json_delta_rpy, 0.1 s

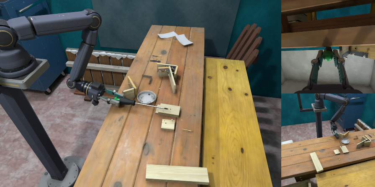R 444 109 35, 97 -11 -20, 12 99 3, 30. Camera 732 -516 668, -21 72 -66, 97 24 -5

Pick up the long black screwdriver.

{"arm": {"position": {"x": 3.7, "y": -5.5, "z": 6.7}, "rotation": {"roll": 2.1, "pitch": -1.9, "yaw": -2.6}, "grip": 0.00}}
